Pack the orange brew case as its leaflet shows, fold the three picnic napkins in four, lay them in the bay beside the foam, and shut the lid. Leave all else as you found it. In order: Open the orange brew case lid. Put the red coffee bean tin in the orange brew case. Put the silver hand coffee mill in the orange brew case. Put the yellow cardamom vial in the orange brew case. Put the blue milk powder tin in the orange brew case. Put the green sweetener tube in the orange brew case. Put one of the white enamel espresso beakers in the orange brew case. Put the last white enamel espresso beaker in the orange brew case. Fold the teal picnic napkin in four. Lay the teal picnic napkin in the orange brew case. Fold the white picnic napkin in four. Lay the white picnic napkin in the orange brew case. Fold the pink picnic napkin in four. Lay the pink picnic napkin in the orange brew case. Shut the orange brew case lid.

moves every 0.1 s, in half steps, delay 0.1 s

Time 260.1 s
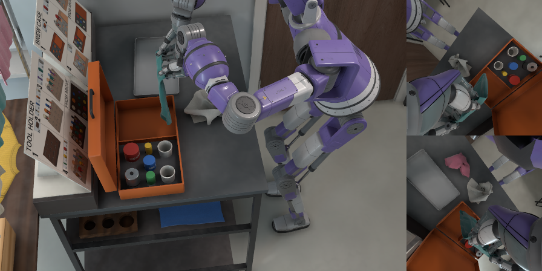C554 R464847586426557465559580505000t514539626i521551626m504549626r487547621e502831661 L467847564419557516441420490000t515461626i522448626m503449626r488453622e527814497

hold
hold
hold
hold
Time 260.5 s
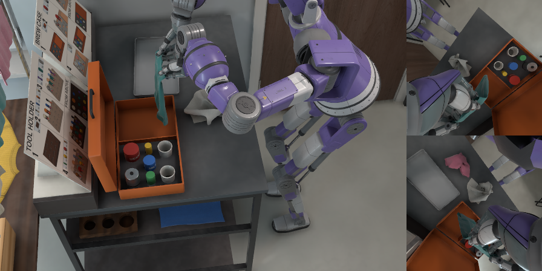C554 R464847586426557465559580505000t514539626i521551626m504549626r487547621e502831661 L467847564419557516441420490000t515461626i522448626m503449626r488453622e527814497

hold
hold
hold
hold
